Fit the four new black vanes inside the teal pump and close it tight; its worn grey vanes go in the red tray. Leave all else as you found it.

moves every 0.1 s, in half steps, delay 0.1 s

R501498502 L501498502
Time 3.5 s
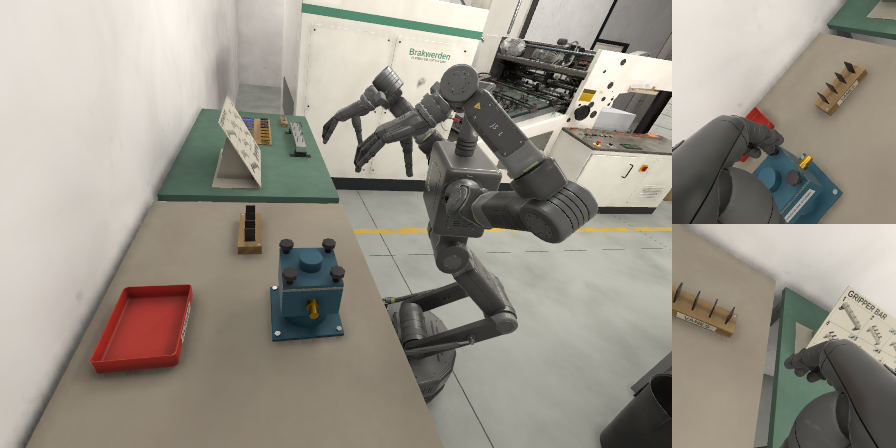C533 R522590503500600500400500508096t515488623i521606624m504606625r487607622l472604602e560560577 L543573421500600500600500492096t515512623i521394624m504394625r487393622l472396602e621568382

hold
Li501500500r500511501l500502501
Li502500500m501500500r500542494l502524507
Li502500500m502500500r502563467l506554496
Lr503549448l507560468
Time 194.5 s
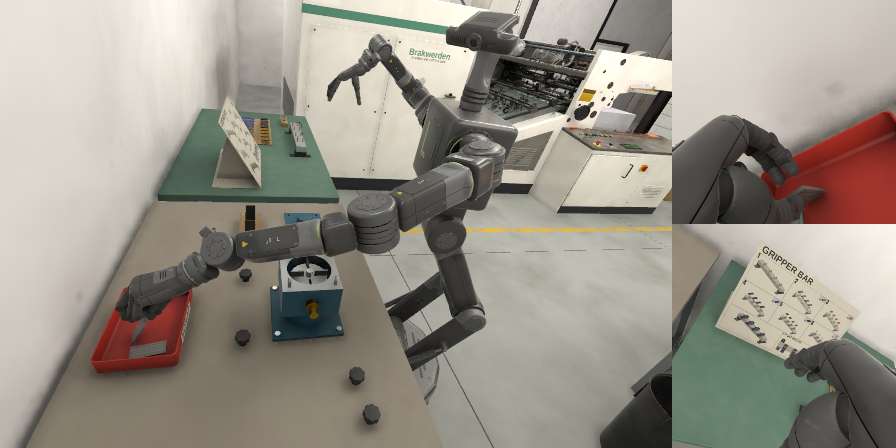C533 R521573580500600500400500501096t515488623i521606624m504606625r487607622l472604602e599564621 L424646360467593486586536537017t515469624i524437626m506437625r490460566l479461560e536586380

L503472501
L504454507502504499500
L508446518503510495500t500499500i500501500e515462474
L518456545503524491500m500501500e518456469
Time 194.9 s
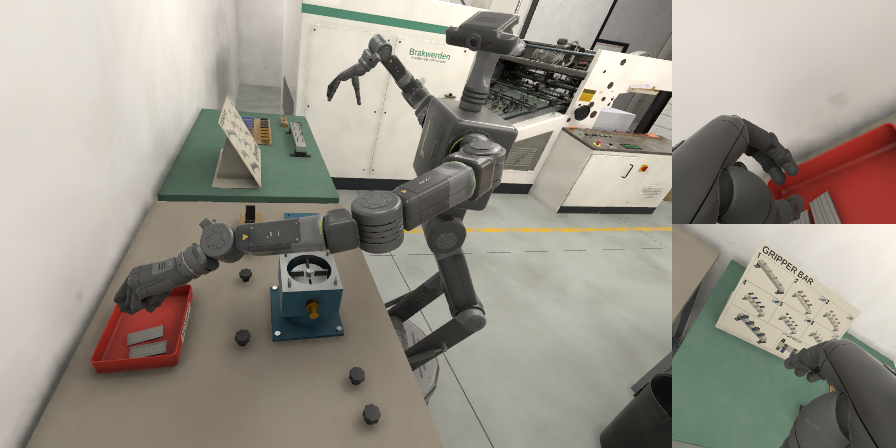C533 R521573580500600500400500501096t515488623i521606624m504606625r487607622l472604602e599564621 L425639362468594487586535536017t515469624i524437626m506437625r490460566l479461560e538583377

L527476571503540484500e514466472
L532490597505554477500
L538494616504562472500
L539494624499566471500
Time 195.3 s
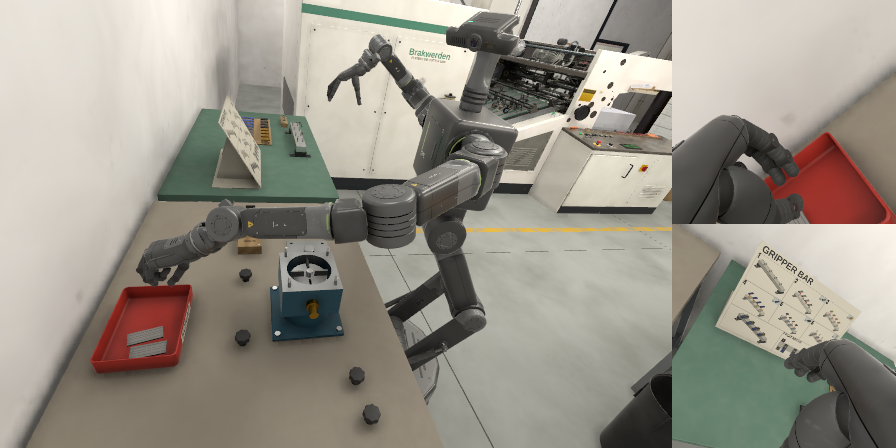C533 R521573580500600500400500501096t515488623i521606624m504606625r487607622l472604602e599565621 L431635379479598498597522507015t515468624i524438626m506438625r490460566l479461560e541576372

L540496628497568471500
L541498632497568476500
L542498627495568483500e474504531
L544500627497568490500e476506531
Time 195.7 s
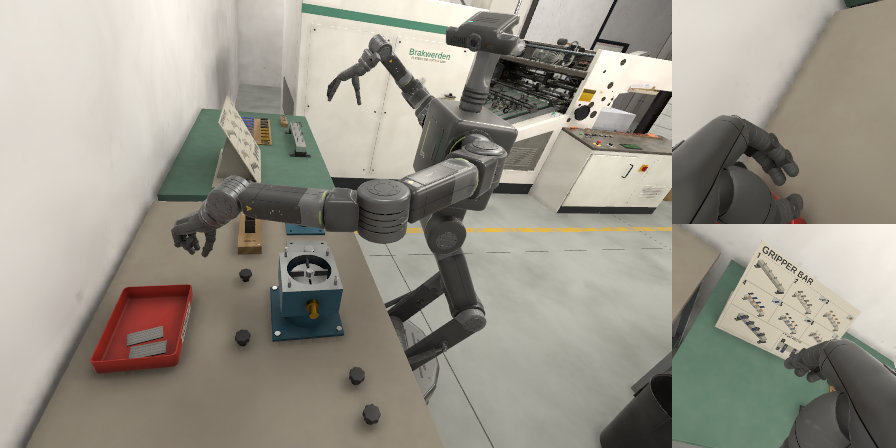C533 R521573580500600500400500501096t515488623i521606624m504606625r487607622l472604602e599565621 L440635407497600501591503459015t515468624i524438626m506438625r490460566l479461560e538576375

L543498625499566496500e480508529
L545500624499566498500e476514537
L543496625500566500500e474512544
L542498619502564499500
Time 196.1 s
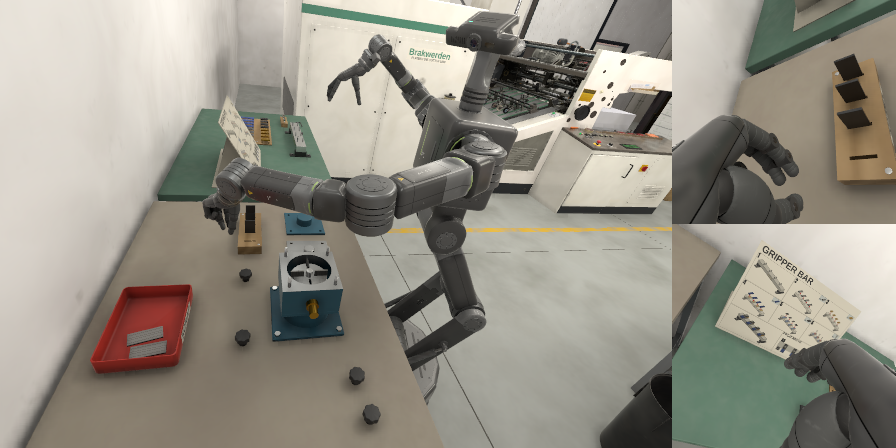C533 R521573580500600500400500501096t515488623i521606624m504606625r487607622l472604602e599565621 L450635434500600499560499420015t515468624i524438626m506438625r490460566l479461560e533577382

L540500607502558499500
L532498580500544500500
L520500550500528500500
L512508524502514499500
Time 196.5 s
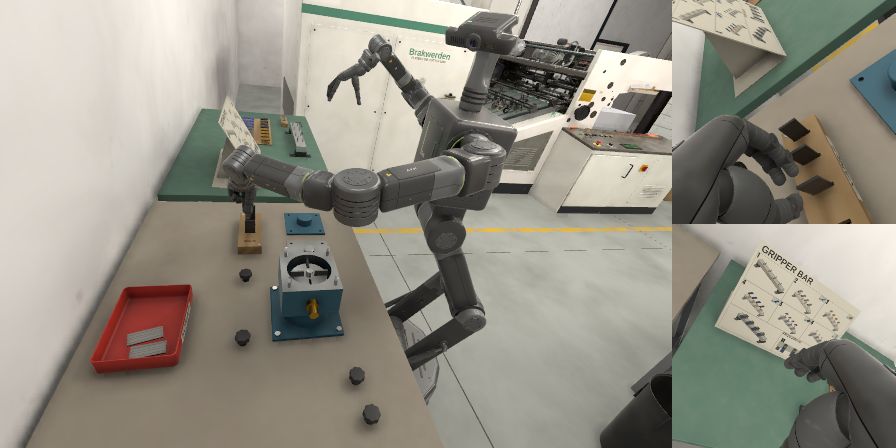C533 R521573580500600500400500501096t515488623i521606624m504606625r487607622l472604602e599565621 L457635455500600499525499403015t515468624i524438626m506438625r490460566l479461560e527580393

L506516505
hold
L501502497
hold
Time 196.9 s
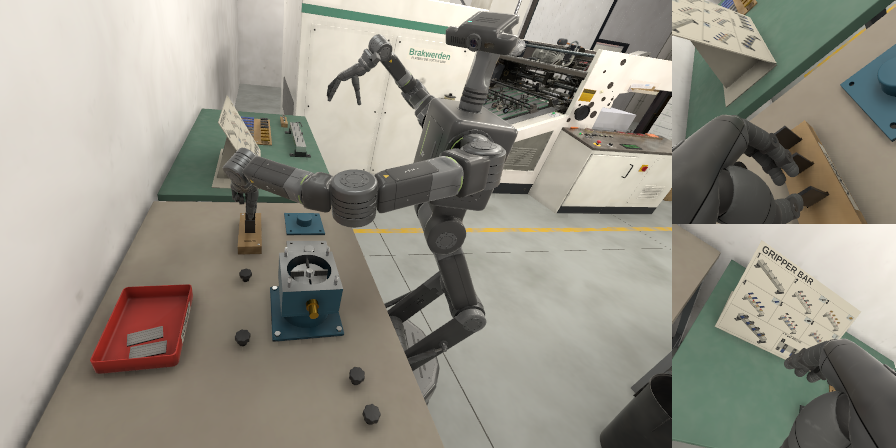C533 R521573580500600500400500501096t515488623i521606624m504606625r487607622l472604602e599565621 L458637457500600500521500402015t515468624i524438626m506438625r490460566l479461560e526582395

hold
L501510497
L501522497
L503526497
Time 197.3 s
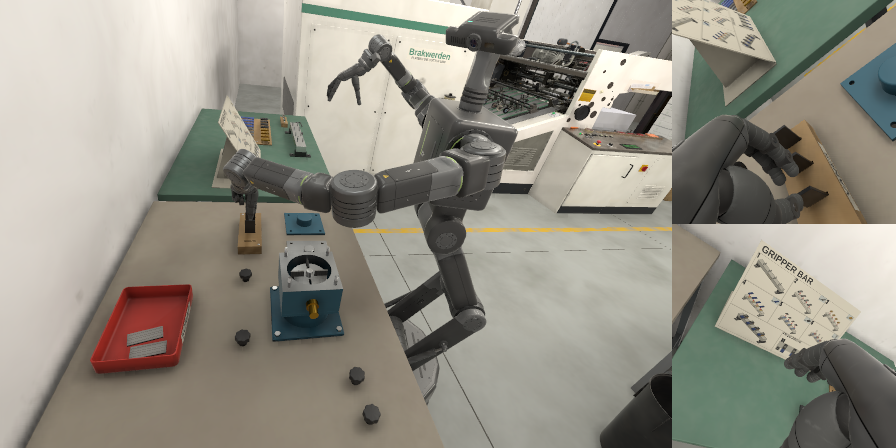C533 R521573580500600500400500501096t515488623i521606624m504606625r487607622l472604602e599565621 L457639457500600500522500402015t515468624i524438626m506438625r490460566l479461560e526582395

L503522497501502502500
L501516497e501500502
L501512497e499496503
Le499500503
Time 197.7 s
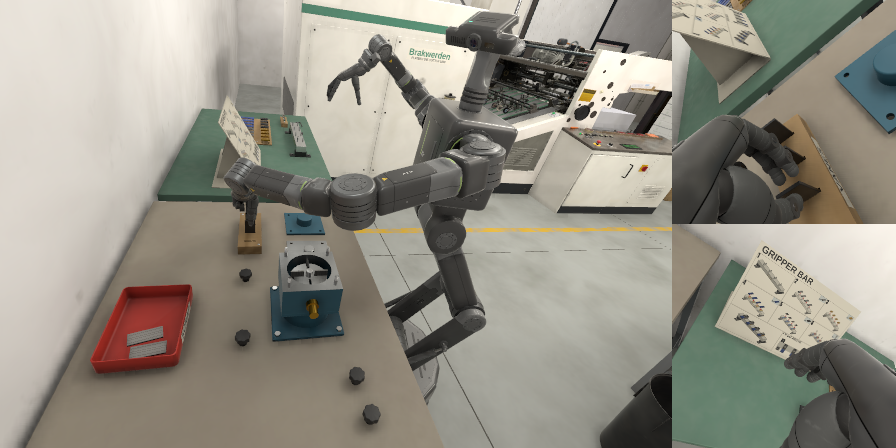C533 R521573580500600500400500501096t515488623i521606624m504606625r487607622l472604602e599565621 L457644457500600500521500402015t515468624i524438626m506438625r490460566l479461560e527585396

hold
hold
Lt500498500i500504500m500503500
L503500497t500495500i500506500m500505500
Li500506500m500505500
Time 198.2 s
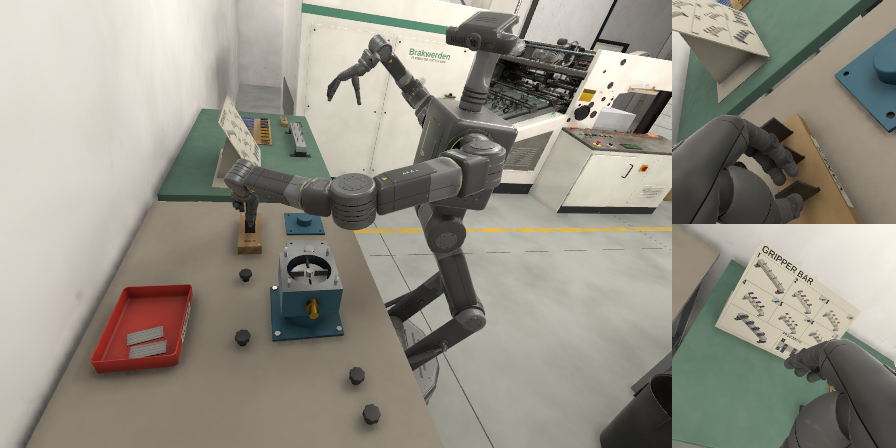C533 R521573580500600500400500501096t515488623i521606624m504606625r487607622l472604602e599564621 L457644457500600500521500402014t515467624i524439626m506439625r490460566l479461560e527585396

L502500499t500495500i500506500m500505500
Lt500496500i500506500m500505500
Lt500496500m500505500
Lt500497499i499503499m500501499
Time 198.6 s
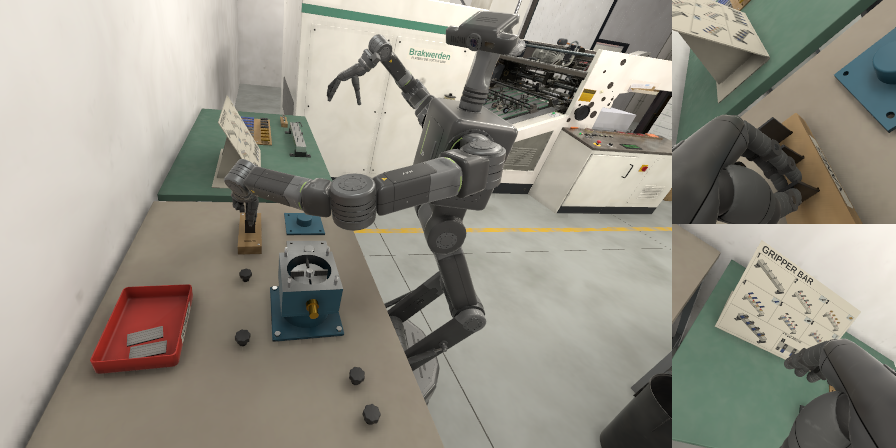C533 R521573580500600500400500501096t515488623i521606624m504606625r487607622l472604602e599564621 L458645457500600500521500402002t515463625i524446626m506445626r490460566l479461560e527585396

Lt501491497i498505498m500502498r500499499l500500498
Lt502485494i498507496m500505496r500500497
Ll501500497
Lt501485495i498509497m499507497r500500497
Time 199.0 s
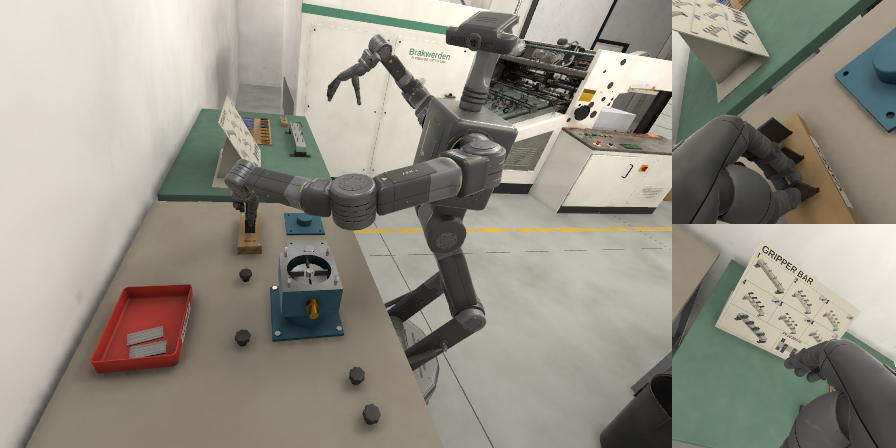C533 R521573580500600500400500501096t515488623i521606624m504606625r487607622l472604602e599564621 L458645457500600500521500402000t515461624i524447626m507446625r490460564l479461558e527585396

Lt501486495r500500497l501499497
hold
Lr500500497l500500498
Ll500500498
